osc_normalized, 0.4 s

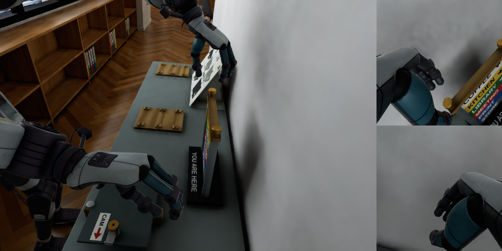R 580 -624 274, 59 -27 -76, 69 -32 65, 29, tips 21 33 153, 30 83 154, 6 83 155. L 763 -205 357, 6 -3 -100, -85 53 -7, 58, tips 21 -19 153, 34 -97 154, 9 -97 154. Base. Camera 554 -896 663, 17 79 -58, 98 -16 7

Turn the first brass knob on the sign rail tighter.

[0.000, 0.000, 0.000, 0.000, 0.000, 0.000, 0.51, 0.000, 0.000, 0.000, 0.000, 0.000, 0.000, 0.000, 0.000, 0.000, -0.307, 0.095, 0.172, -0.190, -0.352, 0.005, -0.02, 0.000, 0.000, 0.000, 0.000, 0.000, 0.000, 0.000, 0.000, 0.000, 0.000, 0.000, 0.000]
